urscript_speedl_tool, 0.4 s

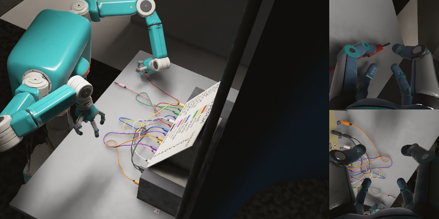R -130 1212 954, 17 98 -2, -55 11 83, 77, tips 0 -46 124, 44 0 124, 0 45 124, -45 0 124. L 73 1468 1606, -39 70 60, -86 -51 4, 40, tips 0 27 123, 26 0 123, 0 -26 123, -27 0 123. Base. Camera 1513, 10 74 66, 99 -13 0

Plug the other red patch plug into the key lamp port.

speedl(in_tool([0.000, 0.000, 0.000, 0.00, 0.00, 0.00]), a=5) # right
rq_move(0) # right
set_thumb([0.000, -0.038, 0.001]) # right
set_index([0.040, 0.000, -0.001]) # right
set_middle([0.000, 0.042, -0.001]) # right
set_ring([-0.043, 0.000, -0.001]) # right
speedl(in_tool([0.014, -0.016, 0.047, 0.00, 0.00, 0.00]), a=5) # left
rq_move(174) # left
set_thumb([0.000, 0.000, 0.000]) # left
set_index([0.000, 0.000, 0.000]) # left
set_middle([0.000, 0.000, 0.000]) # left
set_ring([0.000, 0.000, 0.000]) # left
set_base([0.000, 0.000, 0.000])
